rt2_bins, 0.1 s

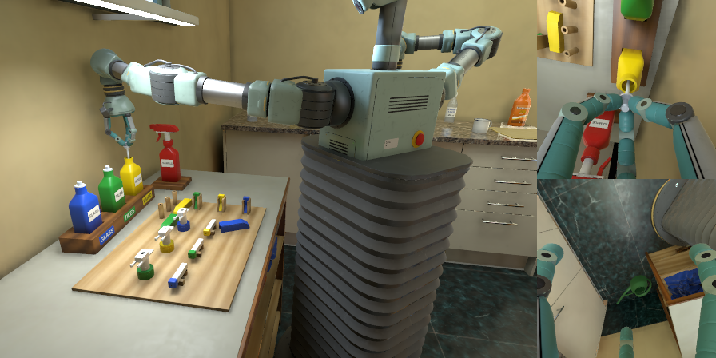R 307 -388 312, 0 0 -100, 0 100 0, 142, tips 0 -82 147, 71 41 147, -71 41 147. L 540 586 224, 0 -8 -100, 0 100 -8, 9, tips 0 11 146, 12 -7 147, -10 -6 147. Base. Camera -569 703 494, 80 -48 -36, -51 -86 2

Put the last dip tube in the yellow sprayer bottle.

0 128 128 128 128 128 128 0 128 128 128 128 128 128 128 128 128 128 128 121 128 128 128 255 128 128 128 128 128 128 128 128 128 128 128 128
